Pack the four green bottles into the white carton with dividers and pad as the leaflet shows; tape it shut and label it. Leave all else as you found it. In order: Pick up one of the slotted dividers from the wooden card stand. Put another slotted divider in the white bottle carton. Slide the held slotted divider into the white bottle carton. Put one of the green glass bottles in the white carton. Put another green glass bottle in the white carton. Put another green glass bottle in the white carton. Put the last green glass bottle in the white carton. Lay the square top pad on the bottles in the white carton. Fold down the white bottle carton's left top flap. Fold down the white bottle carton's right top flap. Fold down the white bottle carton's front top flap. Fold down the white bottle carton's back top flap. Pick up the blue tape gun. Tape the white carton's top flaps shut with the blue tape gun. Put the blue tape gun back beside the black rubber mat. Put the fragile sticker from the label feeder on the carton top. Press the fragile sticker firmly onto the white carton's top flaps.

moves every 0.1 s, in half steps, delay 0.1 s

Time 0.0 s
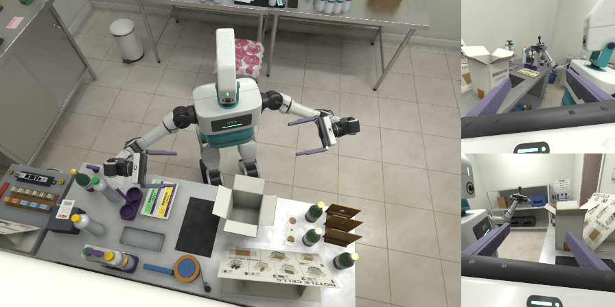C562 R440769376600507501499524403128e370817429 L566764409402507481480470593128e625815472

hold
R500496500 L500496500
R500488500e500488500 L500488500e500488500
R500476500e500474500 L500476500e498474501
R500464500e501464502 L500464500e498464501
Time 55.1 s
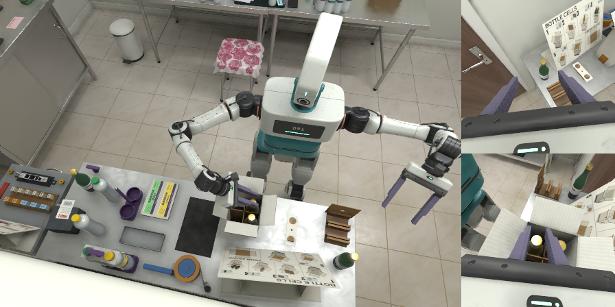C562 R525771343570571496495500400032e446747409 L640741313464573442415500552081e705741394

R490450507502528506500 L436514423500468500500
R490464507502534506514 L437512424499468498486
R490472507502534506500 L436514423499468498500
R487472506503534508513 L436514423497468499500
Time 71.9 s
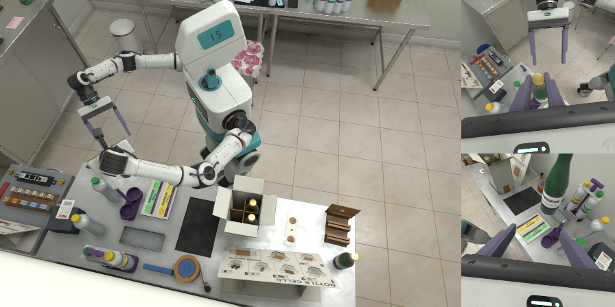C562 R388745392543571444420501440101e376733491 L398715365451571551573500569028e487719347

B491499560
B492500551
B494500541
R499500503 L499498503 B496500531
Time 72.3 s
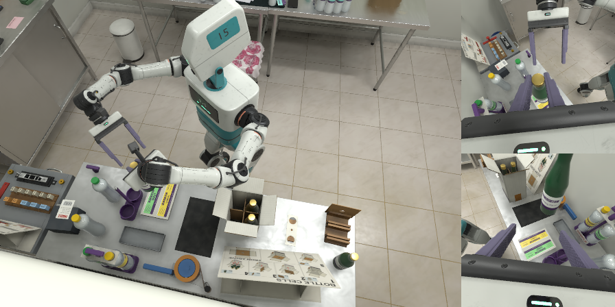C562 R406745377552571452432501427101e376733474 L421715353443571542559500580028e509719350

R497500502498502501500 L497498502 B497500520
R497500502 L497498502 B499500508
B500500508
B500500519
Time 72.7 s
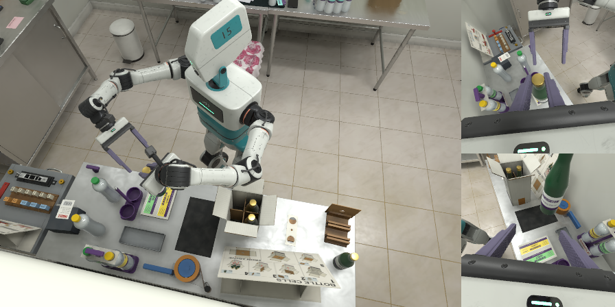C562 R411745373554571454435500424101e376733470 L427715350441571539555500583028e515719351

B500500533
B500500546
L506496498 B500500556
R503500501 B500500564
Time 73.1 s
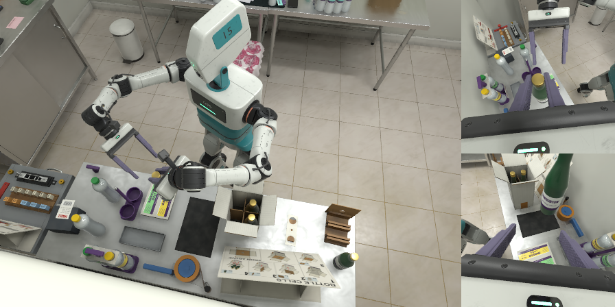C562 R423745364559571461445500417101e378733454 L441716342437571532545500589028e531719354

B500500569
B500500571
B500500571
R500498500 B500500568
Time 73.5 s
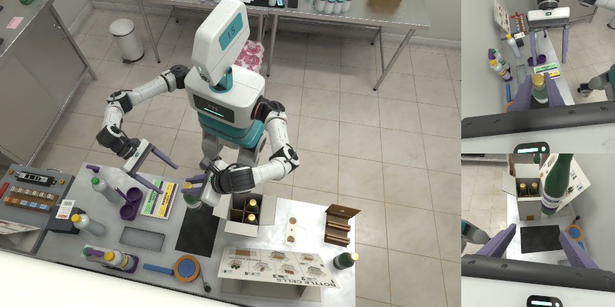C562 R448745350566571474464500407101e385733428 L471716333432571518525500597028e556719364

B500500562
B500500554
B500500543
R497500502 B500500531
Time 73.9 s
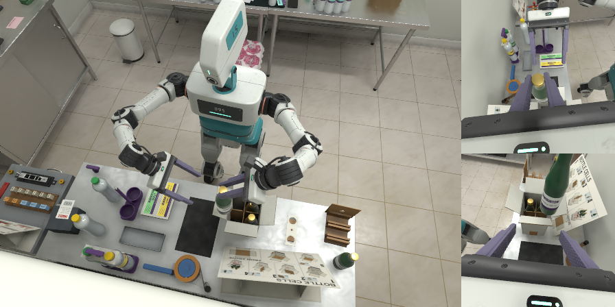C562 R471745343569571487482500402101e394733409 L497716331429571505507500600028e573719376

L497496502 B500500518
R496500501 L496496501
hold
hold
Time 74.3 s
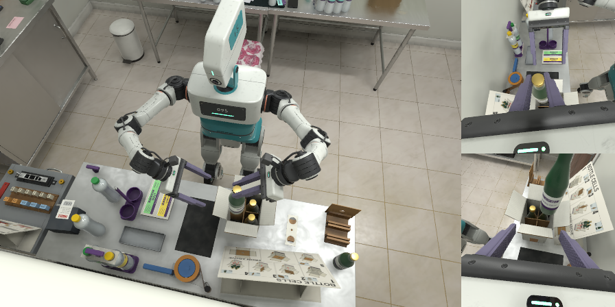C562 R477745342570571490486500401101e396733406 L503715331429571502502500600028e576719378

hold
R501498502
hold
hold
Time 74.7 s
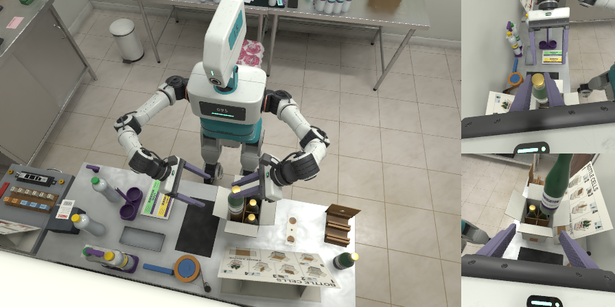C562 R476745342570571490486500401101e395733406 L503715331429571502502500600028e576719378

L500524500
R498500501 L498550501
L500562500
L501554502
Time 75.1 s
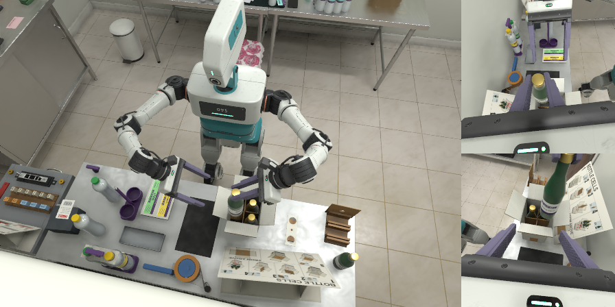C562 R476745342570571490486500401101e395733406 L502725331429571501502500600028e581727377

L501530502
L501506502
hold
hold
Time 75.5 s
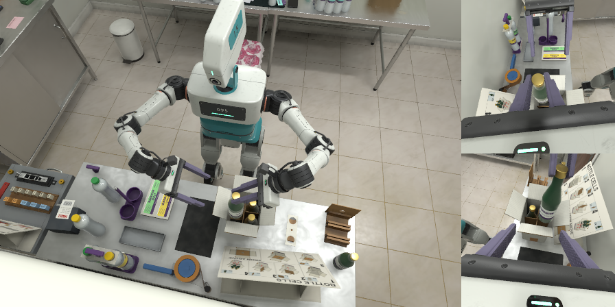C562 R476745342570571490486500401101e395733406 L502729331429571502502500600028e583729377

L500516500
L500536500
L499546498
L496546498
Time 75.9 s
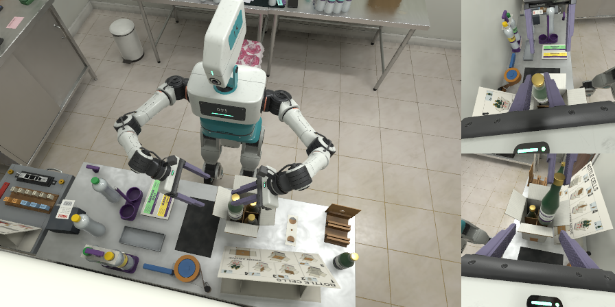C562 R476745342570571490486500401101e395733406 L502736330429571501502500600028e586734378

L494548499
L496548498
L497548499
L500550500
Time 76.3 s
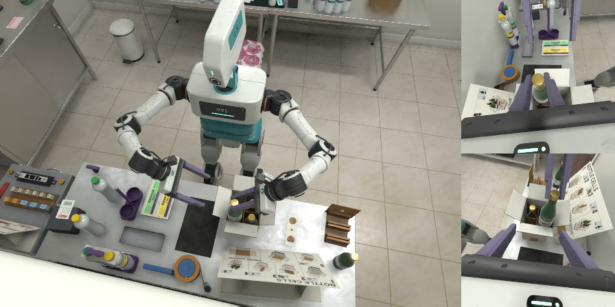C562 R476745342570571490486500401101e395733406 L501748330429571502502500600028e588741378

L504566502
L505580504
L505588504
L502586503
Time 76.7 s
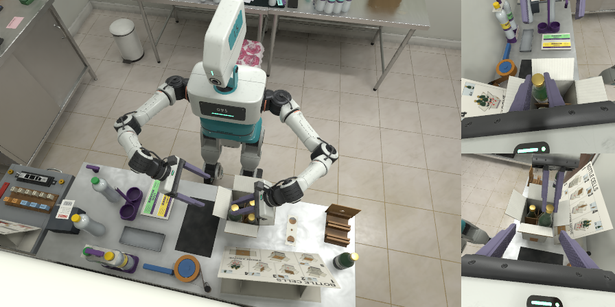C562 R476745342570571490486500401101e395733406 L501766330429570501502500600028e594750381

L502582503
L504574502
L504556502
L501538502500500500510
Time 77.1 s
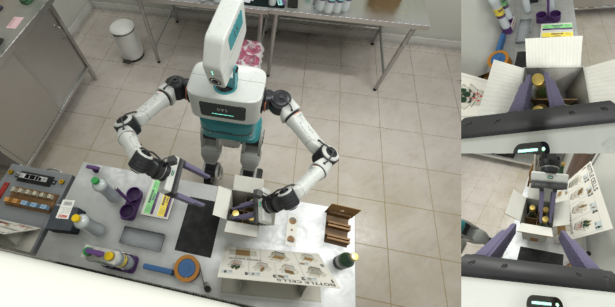C562 R476745342570571490486500401101e395733406 L502783331429571502502500600028e597758383

L500516500500500500505
L501502502
hold
hold
hold
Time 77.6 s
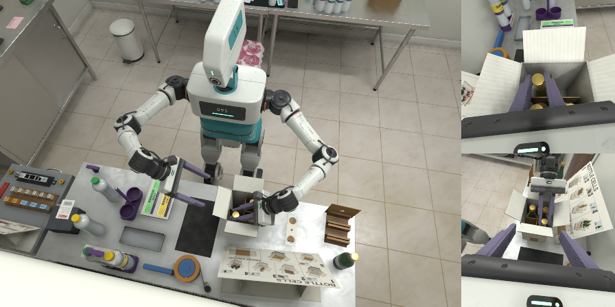C562 R476745342570571490486500401101e395733406 L502785330429570501502500600028e597759384

hold
L500502500
hold
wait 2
L504456499
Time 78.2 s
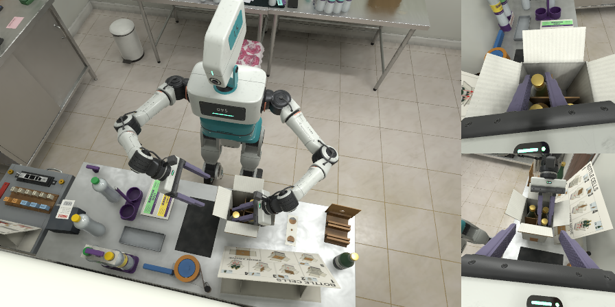C562 R476745342570571490486500401101e395733406 L502785331429570502502500600033e597759384

L509414499e497456492
L523414494501492497500e502454496
L538438489503484493503e509464503
L554460480504476492500
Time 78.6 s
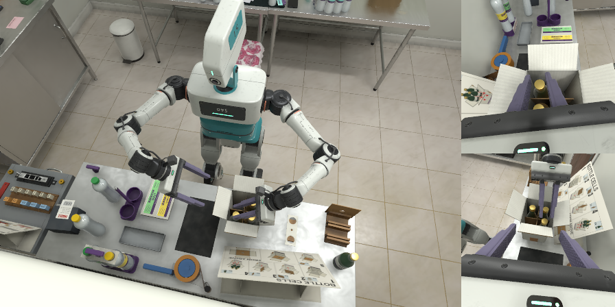C562 R476745343570571490486500401101e395733406 L505769330430572499498499600033e598750383

L564478476505470489505
L568484476507468488500
L571486476507466488500
L570488475505466489500
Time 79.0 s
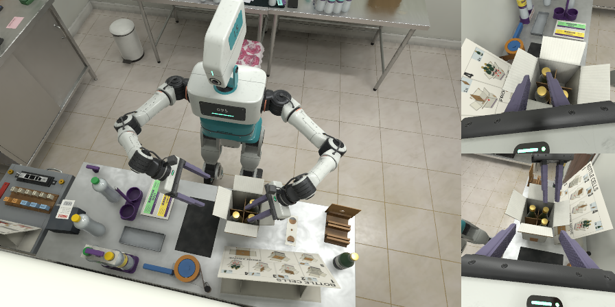C562 R476745342570571490486500401101e395733406 L520764324438577487475496597038e603745387

L571490476505468487500
L571492476505468487500
L571494476505466489505
L571500476503466491500
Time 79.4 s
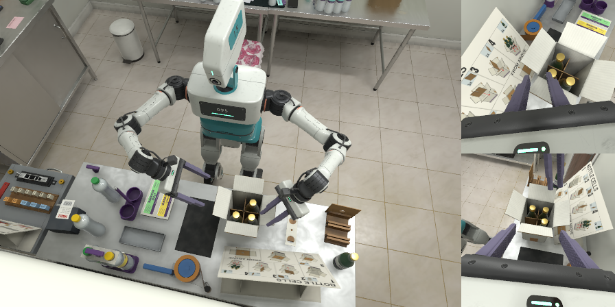C562 R476745342570571490486500401101e395733406 L536762319450583476451496587038e607742390

L571502476500466493507
L568504476499466496500
L568508476498466497500
L571512476497466495500
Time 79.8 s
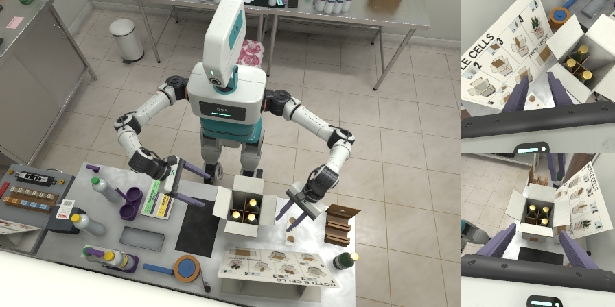C562 R476745342570571490486500401101e395733406 L551762314461585465429497571045e611742395

L569514477497466495505
L569514477497464495500
L570516479498464497500
L570514479498466497500
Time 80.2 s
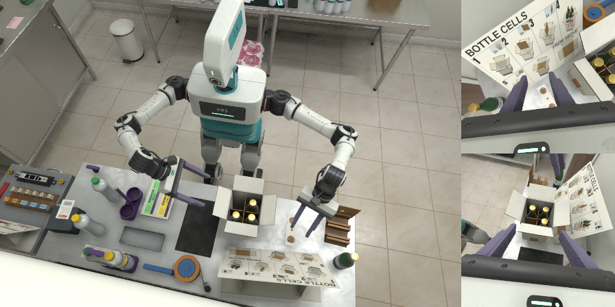C562 R476745342570571490486500401101e395733406 L567765309475585454413501549050e615743399

L569514477497466495500
L568512479493466497500e515496522
L569512477490466500503e518498527
L569510477488466501500e516506523
